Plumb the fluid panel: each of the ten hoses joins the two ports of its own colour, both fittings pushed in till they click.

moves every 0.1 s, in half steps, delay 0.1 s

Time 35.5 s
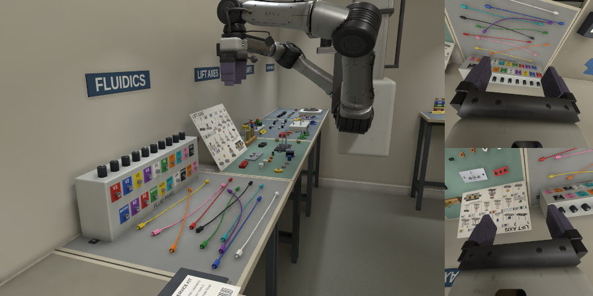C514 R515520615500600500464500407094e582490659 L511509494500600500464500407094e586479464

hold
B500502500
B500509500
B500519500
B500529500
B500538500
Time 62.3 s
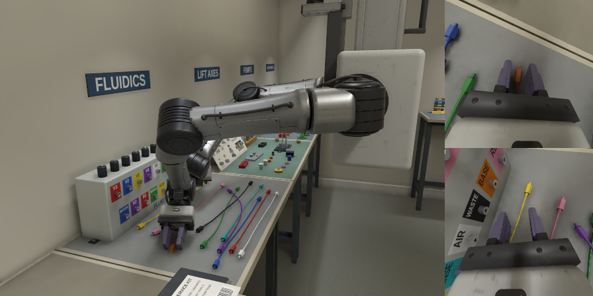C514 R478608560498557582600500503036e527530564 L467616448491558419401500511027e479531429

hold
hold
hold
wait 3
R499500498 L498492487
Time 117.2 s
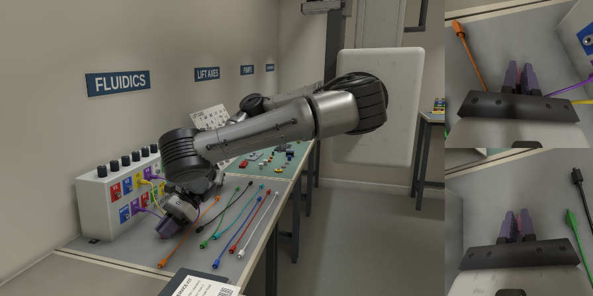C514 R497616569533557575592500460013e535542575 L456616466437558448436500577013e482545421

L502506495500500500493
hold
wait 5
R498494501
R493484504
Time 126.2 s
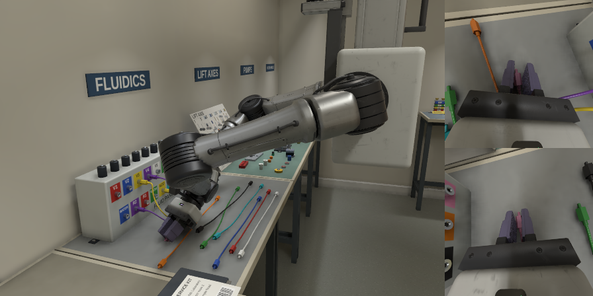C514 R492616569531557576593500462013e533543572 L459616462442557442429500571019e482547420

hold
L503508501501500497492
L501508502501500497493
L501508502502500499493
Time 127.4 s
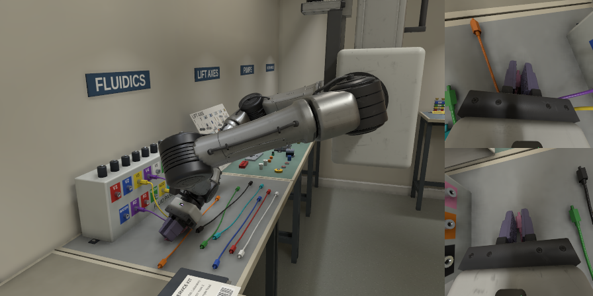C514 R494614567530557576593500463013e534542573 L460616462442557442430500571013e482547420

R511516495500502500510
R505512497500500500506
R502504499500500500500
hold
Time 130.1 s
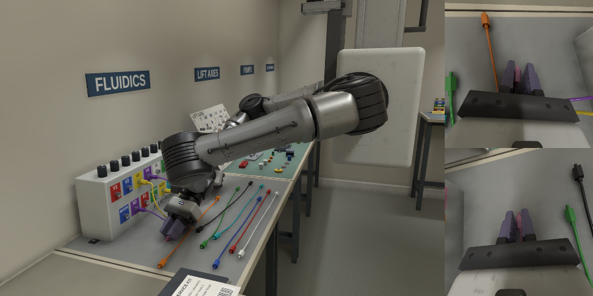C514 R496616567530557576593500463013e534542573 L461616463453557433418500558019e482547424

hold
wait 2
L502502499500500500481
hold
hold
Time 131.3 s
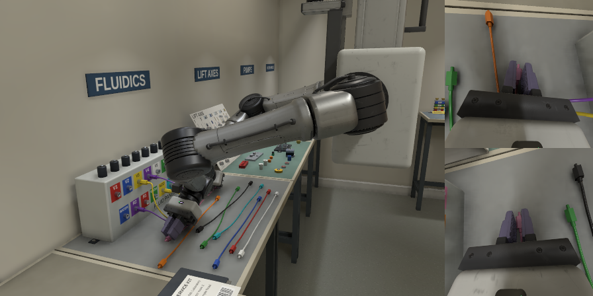C514 R496616567530557576593500463013e534542573 L461616463455557431417500555013e482545426

R548466480500488500500 L543464483503510501500e487454484
R571456468500474500500e510448537 L561448474505524504500e486446464
R584458462500460500500e506440529 L570444473505536506500
R578464467500450500500e504442521 L568436497508544507500
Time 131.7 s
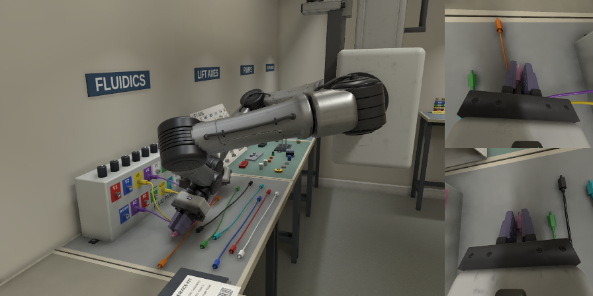C514 R504611563523557579596500472013e535537579 L469610461449558437421498562013e480538423

R562472480501446497500 L563432531509546509500
R536478500502448499500 L552428570512544510500e495452543
R514484511502450499500 L541428594513542509500e498432575
R496488518500452500500e516476523 L526434608513540509500e501434585
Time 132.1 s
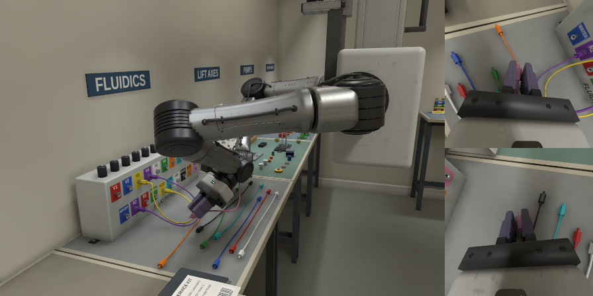C514 R517604559493557582600500508013e536527582 L482597465429558460445489583013e479529423

R485488523500452500500 L516444615515538508500
R473488530500454500500 L508454622514536506500
R461488533500456500500e525466532 L501462625513536504500
R449490537500458500500e540484547 L489470627513536504500
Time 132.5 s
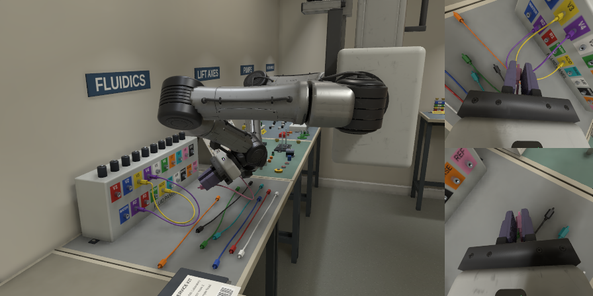C514 R514602563466557575591500541013e540520588 L486585488418556487470478593013e480518439

R446492539500460500500e553498560 L482478628514536502500
R444492540500460500500e560508564 L481484629513536500500e512500537
R444490540501460502500e563510562 L479488630513534500500e512508537
R445492542499460503500e566512558 L478492628512534501500e513506538
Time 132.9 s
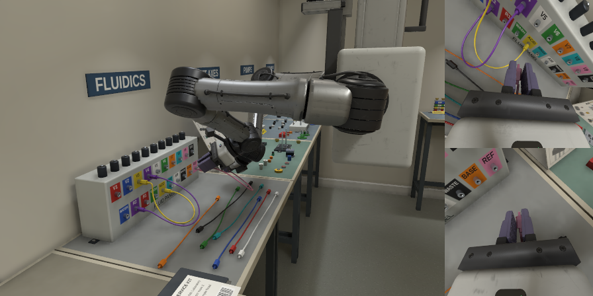C514 R503600571447557562576499565013e549518598 L483579515417555513494469595013e483514449

R447494541498462501500e568518553 L481496629511534499500e516504545
R448498540500462500500e565522548 L482500628508534498500e519510551
R451500536500464500500e560526539 L483504625508532498500e521516550
R453504535498468501500e548526527 L481508613506528499500e521522545
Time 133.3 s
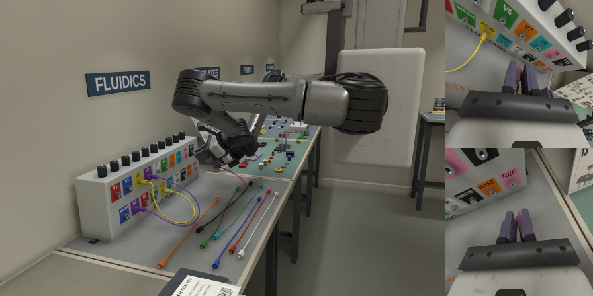C514 R492599579432557546555500583013e562522609 L479578541423553535516462591013e486516458

R456510532498474501500e531526516 L478514599506524499500e519524542
R456516527500482500500e512520505 L475520578504518498500
R459522521500488500500 L473524557504512498500
R467520515 L475524535502506499500
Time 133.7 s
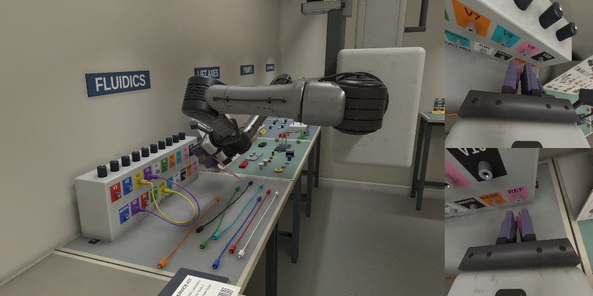C514 R483601585424557532539499592013e569526613 L475581562431552550531459586013e491520468

R478516509 L479520520
R488508504 L487512509
R496504502 L495506503500500500500
hold
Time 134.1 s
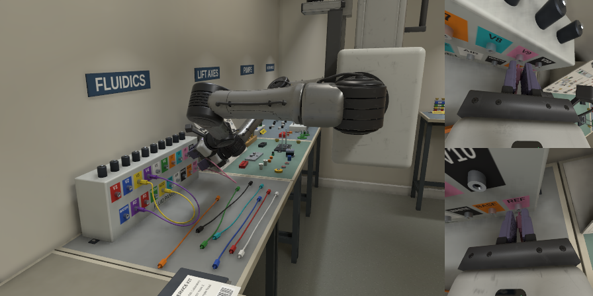C514 R478604588423557530536500593013e567528611 L471584568432552552533458585013e493524471

hold
hold
R493500504499498498500 L492500502
R487500505 L487500505
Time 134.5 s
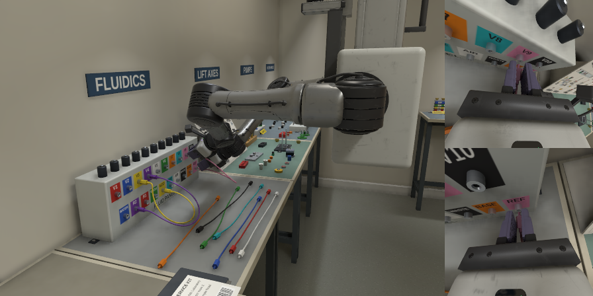C514 R478604588423557530536500593013e567529611 L471585568432552552533458585013e493524471

R481498507498500501500 L485498505
R480496510 L488498504
R473494514502500504500 L484500504
R464490518503500505500 L480500506
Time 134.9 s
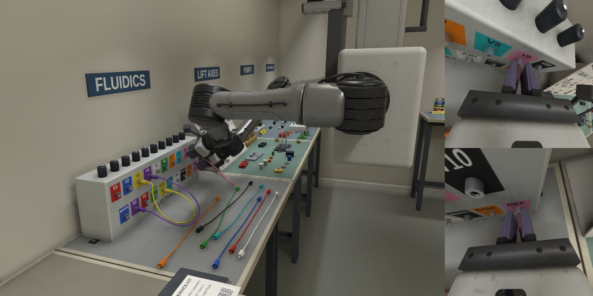C514 R476604588424558528535501594013e566528611 L469584569433552553533458584013e493524471

R459488521504502507500 L480500506500498500500
R454484524504502507500 L479500506
R455484523 L479500506
R455486523 L477500507
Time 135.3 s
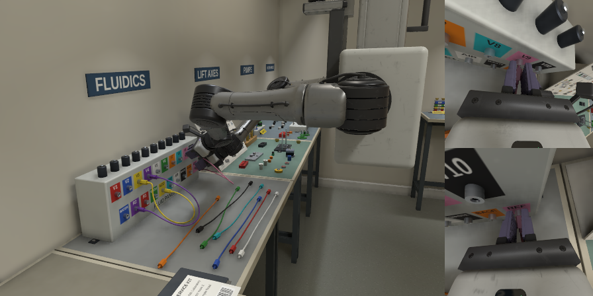C514 R475604589424559528535501594013e565528610 L469584569433552552533457584013e493525472

R459488521 L468496507501500502500
R466492517504502507500 L459492507502500504500
R472496512503502505500 L453488508501498506500
R478498509 L447484507502496508500
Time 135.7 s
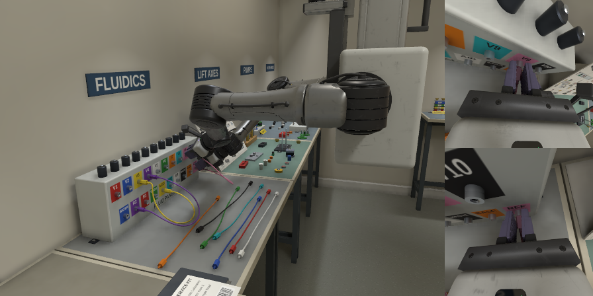C514 R475604589424559528535501594013e565527610 L468585569434552554534457584013e493525471

R479500508502500504500 L449484506
hold
R485500505 L462488504502494508500
R492500502 L479492502501494506500
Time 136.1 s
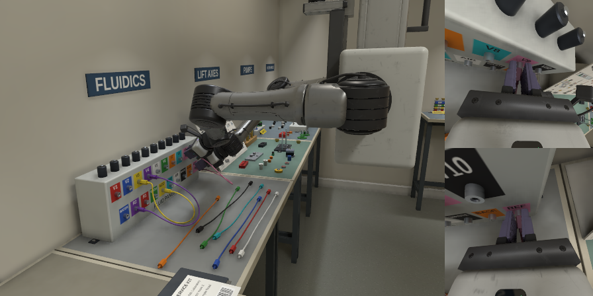C514 R475604589424558528535501594013e565528610 L467585569434553554534457584013e493525471

R498500501 L492496497
R504500498 L503498496502496504500
L504500495
hold
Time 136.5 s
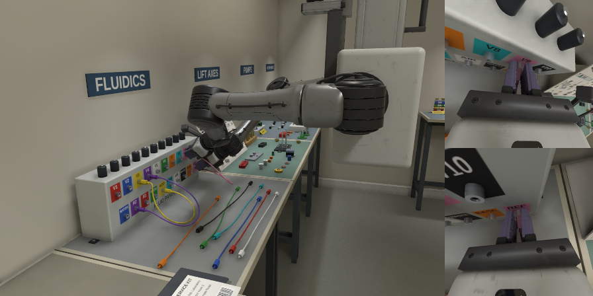C514 R475604589424558528535501594013e566529611 L468584569433552553533457584013e493525471

hold
L502500499500500500500
hold
hold
hold
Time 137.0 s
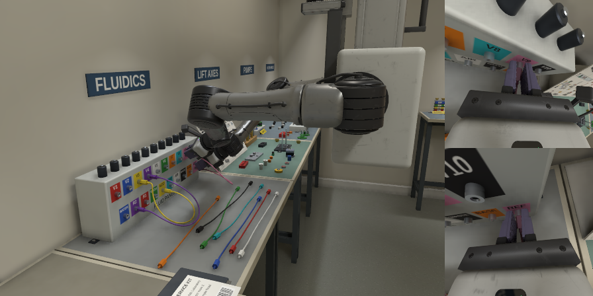C514 R475604589424558529535501593013e566529611 L468584569433552553533457584013e493526471

L500500500
hold
hold
hold
R504500498500500500510 L500500500500500500510
R504500498500500500509 L500500500500500500509
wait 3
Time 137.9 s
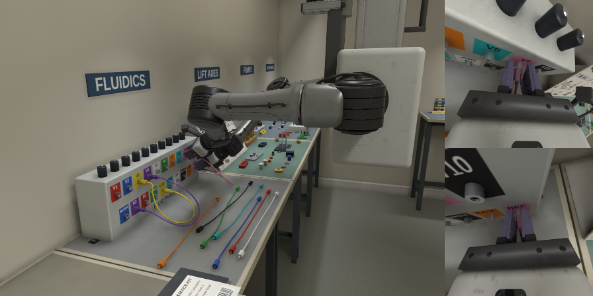C514 R475604589423558529536501593013e566529611 L467584569433552553533457584023e493526471

R502500499
R504496498 L504496495
R522478491500502500500 L519482477498498501500
R541460484500506500500 L536468452498494501500
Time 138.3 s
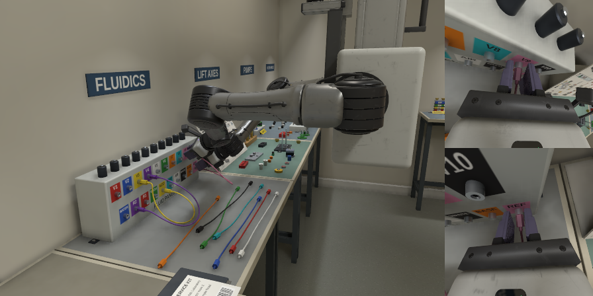C514 R476604589423558529535501593022e567529611 L468584569433552553533457584022e493525471

R553444475500512500500 L539460422497486499500
R552438469499518498500 L533462398496480500500
R541442470499526498500 L518472381494472501500e474462444
R530450471499532498500 L505486374494466501500e476470445
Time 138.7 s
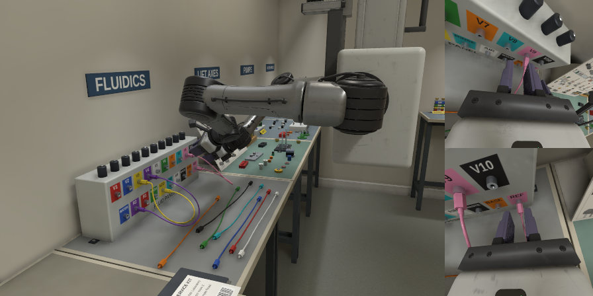C514 R485594584426558534543501591022e571523614 L475577555428553546526459587022e488518462

R522456473500534500500 L496496369493464499500
R519462470500536500500 L491500368491462500500
R515470468499538498500 L488508367488460499500
R511472465499538498500 L486510368488460499500e485494445
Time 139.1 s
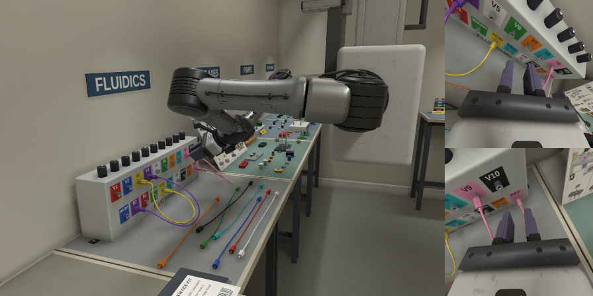C514 R491584579436558550562501578022e567520611 L475575529420554525504463593022e483514450

R509474464499538498500e446498465 L485514369487460497500e486496442
R508478462499538498500e444500461 L482516368485458497500e487502439
R505482461500538500500e447504458 L480518369484458495500e488512432
R505490461500540500514e446510456 L481522370486458494514e490514433
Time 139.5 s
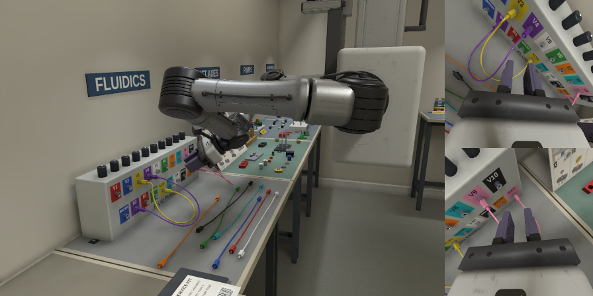C514 R493579571452560565581501559022e556520604 L473578502418557498478471593022e480514438

R506496459499540498500e442496449 L481524370487456493500
R506500459499540498500 L479526371487456493500
R504508460500540500500 L478530374487454493500
R504518455500542500500 L481534375487454491500
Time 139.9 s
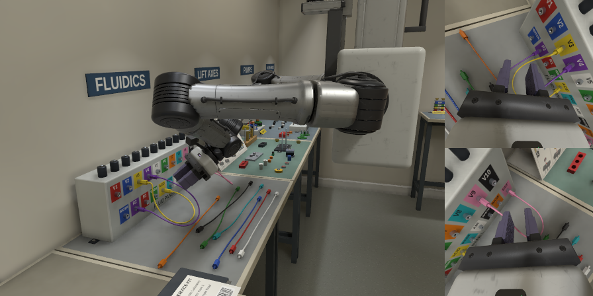C514 R494578563472560575594500534028e545520594 L469582476426559468450481584035e478516423

R506528450500544500500e435462412 L482538377488452490500e504516455
R504540442502546499500e428448395 L481540379488450490500e507524431
R501552436503548501500e436480391 L479540389491450491500
R507576427502548499500e449524396 L487550399491450491500
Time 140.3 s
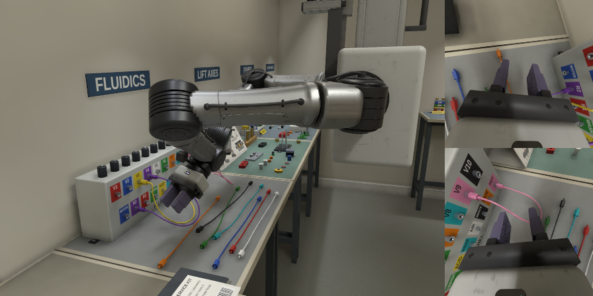C514 R495583553496559581600501504036e534517578 L465590451445559441423492564036e479520409

R510580432502540499500e459536402 L494552422493456495500
R504578446502532499500 L493554443495466496500
R502570465500522500500 L495550464498478496500
R503560479500514500500 L498546479499486498500
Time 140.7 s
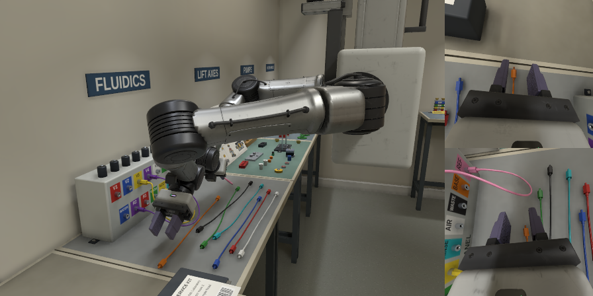C514 R496599540521558579597500475036e525526559 L462600434469558424407499537036e481529400

R502546490 L500540491500492500500
R500532496 L498530496
R499516498 L498516501500500500500
R500504500500500500500
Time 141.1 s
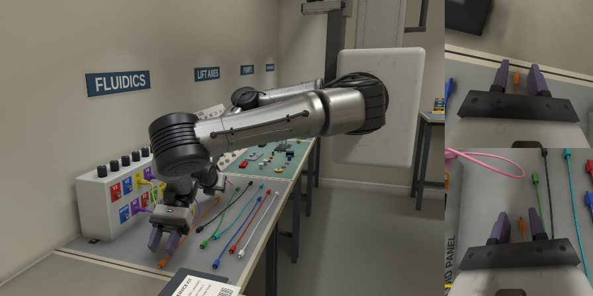C514 R497609536526558578595500469036e525535554 L462609430475558422405500530036e482534401

hold
hold
R500508500500494500492 L499508503500500500492
R502516499500486500500 L500518504
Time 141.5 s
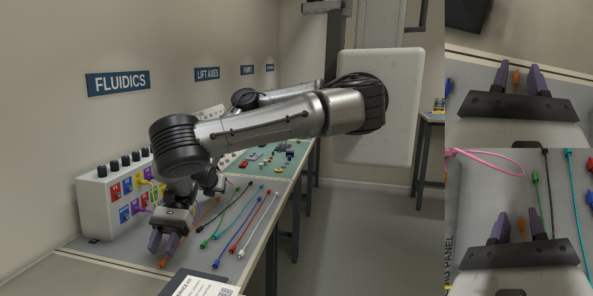C514 R497609536526558578595500469036e525535554 L462609431475557422405500531036e482535401

R503526501500486500500 L500528504
R503530501500492500500 L501530502
R501526502 L500524500
R500518500 L500516500
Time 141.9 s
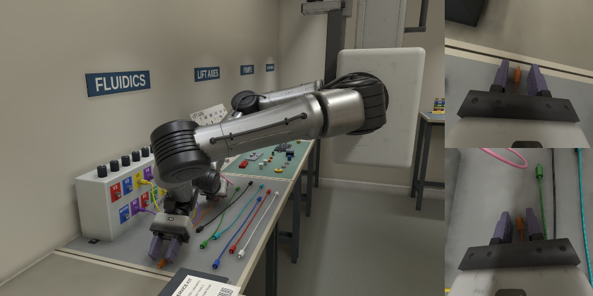C514 R497615536520558579597500476028e525538553 L462615431475557422405500530036e482538403

R498510501
hold
hold
R500502500500498500472 L500502500499500498472
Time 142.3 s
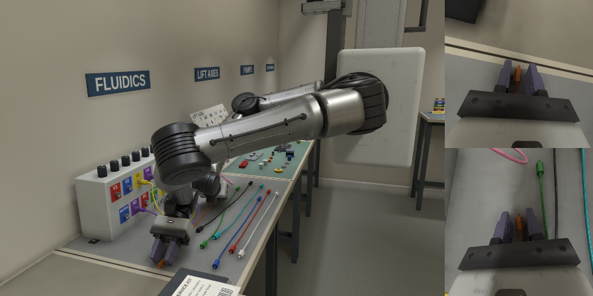C514 R497616537520557579597500476028e525539553 L462616431475557422405500530028e482539404

hold
L500502500500500500500
hold
hold
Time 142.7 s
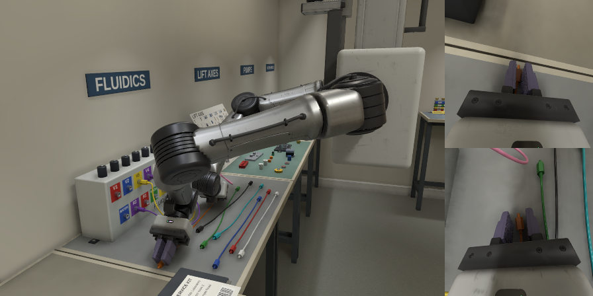C514 R497616537519557580597500477022e525539552 L462616431475557422405500531013e482539404

hold
hold
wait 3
R522482500498494501500e499474516 L521480501502506499500
R547460503498486501500 L540458509502514499500
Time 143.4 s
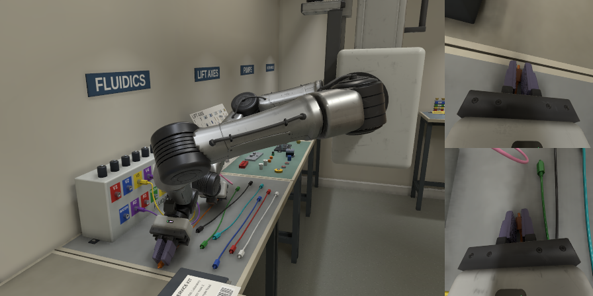C514 R497616536519557580597500477013e525539552 L462616431475557422405500531013e482539404

R564444519498468501500 L550444533502532499500e494460496
R565442539497454499500 L550442562502546499500e489462523
R553442551497448499500 L547442588502554499500e486462548
R540446552499448498500 L544442599501556497500
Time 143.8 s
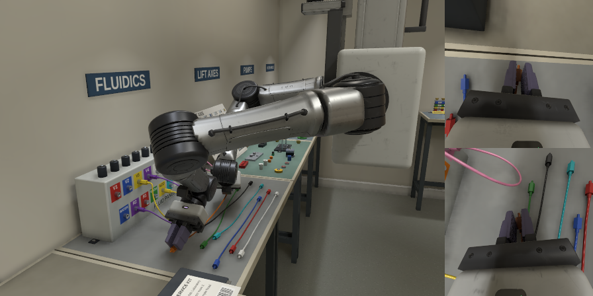C514 R508607540502559581600501497013e526527562 L471606438460559430413500550013e481532403

R525448548500450500500 L536440605499556498500
R510450546500452500500 L531440610500554500500
R496452545500456500500 L524442613500552500500
R483454547502456499500e538442552 L517442617500550500500e505422598
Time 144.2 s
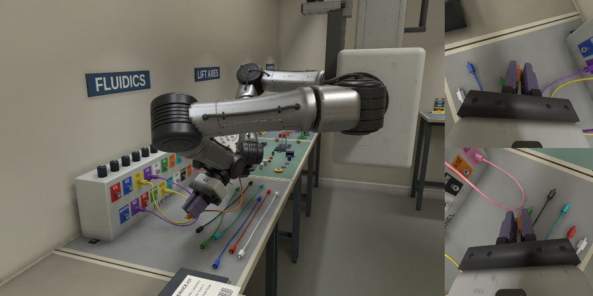C514 R513596550473560576594501533013e532512574 L479594459436559451439500579013e478525418

R470458547502458499500e552462570 L506444618500548500500
R460462550501460502500e564480586 L497446621501546502500
R450468548501462502500e570498585 L490450622500546500500
R444472544501462502500e572504580 L486450622500546500500
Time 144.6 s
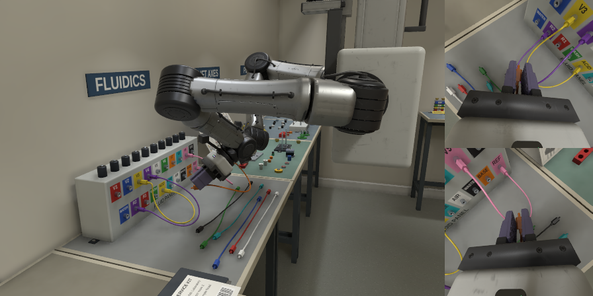C514 R508587560452559565581500559013e542503588 L480582483423559475470500595013e480512436

R440478540501462502500e570514572 L480454623501546502500
R439484535501462502500e566520563 L476456625501544502500e512478537
R440498528501462502500e556534552 L474462625501544502500
R441510521499462503500e545544540 L472468625501544502500
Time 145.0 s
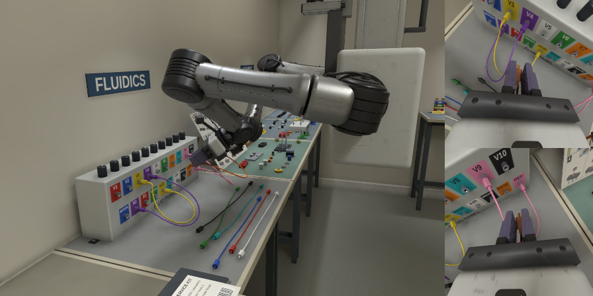C514 R496583568436559550562500579013e555506602 L477573509419558501502500600013e483504445

R440532515499464503500e533560530 L468486622501542502500
R441554512500468500500e523572522 L466510614501538502500
R454576510500478500500 L471548580503526501500
R466588508498488501500 L473572543502514499500
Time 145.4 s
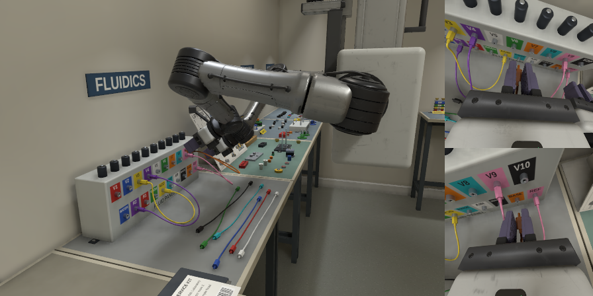C514 R484588572426558533540500591013e563517609 L471570534422558524530501595013e486504454

R468578507 L470574524
R463556510 L464554521
R462528513 L465532520
R471512513 L472514516
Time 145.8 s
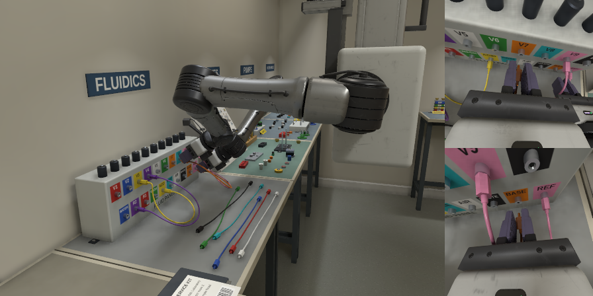C514 R477603574424558529535500594013e559527606 L465582542424558529536500593013e486514459

R485504505 L484504508
R494502501
hold
R498500501
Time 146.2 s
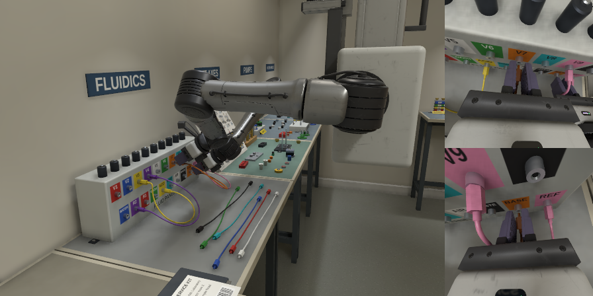C514 R473604575423558529535500594013e558529605 L461584544424558529536500593013e487516460

hold
L498500501
R493500504 L495500503
R487500505 L489502505501500502500
R481498507 L487500505
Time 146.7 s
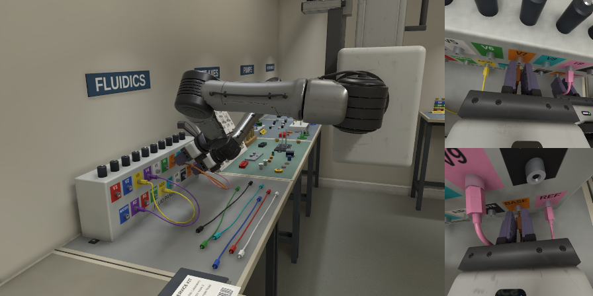C514 R472604576423558529535501594013e558529605 L460584544424558529536500593013e487516460

R478496509501500502500 L487500505
R469494514 L485500505
R463490519502502504500 L481500507
R455488523503502505500 L478500509
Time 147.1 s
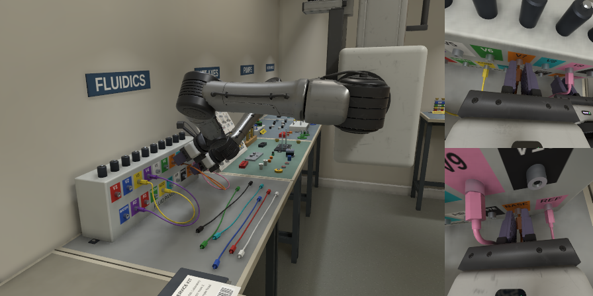C514 R471604576423558528535500594013e557528604 L459584544423557529536500593013e487516461

R450486525504502507500 L476500510
R448484526
L475500508
R459488521 L467496510501500502500
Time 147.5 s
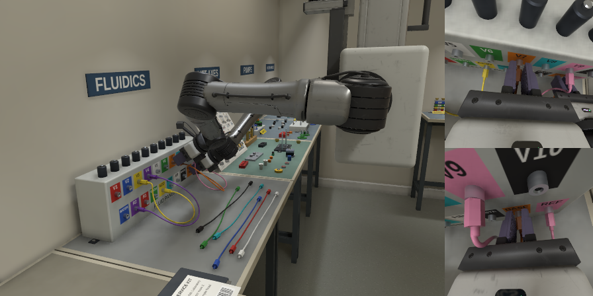C514 R470604577424558528535500594013e556528604 L459584545423557529536500593013e487516461

R463490516503502505500 L458492510502500504500
R471494513502502504500 L450488512503500505500
R478498509501502502500 L445484510505500509500
L443484511
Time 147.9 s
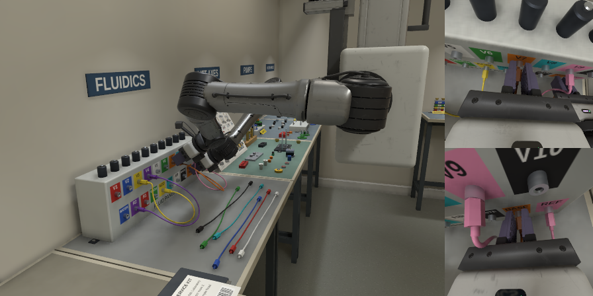C514 R470604576424558529535500594013e556528603 L458584545424558530537500593013e487516461

R479498508
R485500505 L465488507502496508500
R492500502500500500500 L479494504501496506500
R498500501 L494496501500498504500
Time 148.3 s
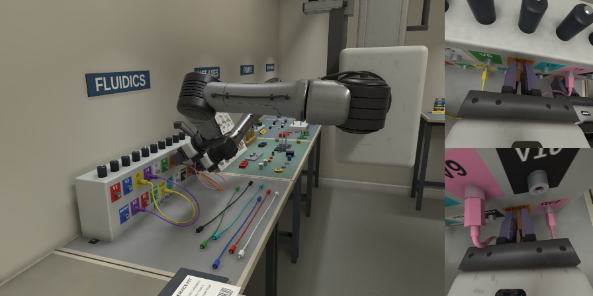C514 R470604576424558529536500593013e556529603 L458584545424558530536500593013e487517460

R504500498 L504498498
L505500497
hold
hold
